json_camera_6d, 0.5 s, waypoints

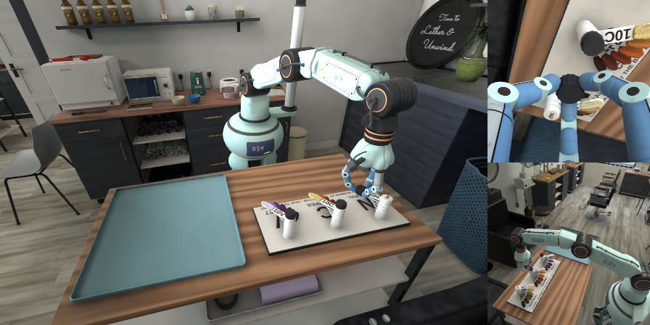R 322 70 626, 6 83 56, -12 -55 83, 22, tips 0 -18 146, 18 10 146, -17 10 146. Base. Camera 567, -3 -85 -53
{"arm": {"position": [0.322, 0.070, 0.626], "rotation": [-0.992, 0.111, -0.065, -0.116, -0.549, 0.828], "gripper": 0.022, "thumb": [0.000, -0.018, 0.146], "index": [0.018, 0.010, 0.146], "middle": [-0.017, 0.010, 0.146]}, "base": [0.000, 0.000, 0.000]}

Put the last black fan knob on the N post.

{"arm": {"position": [0.322, 0.071, 0.625], "rotation": [-0.992, 0.111, -0.065, -0.116, -0.549, 0.828], "gripper": 0.008, "thumb": [0.000, -0.004, 0.139], "index": [-0.001, -0.001, 0.136], "middle": [0.002, -0.001, 0.135]}, "base": [0.002, 0.023, 0.000]}
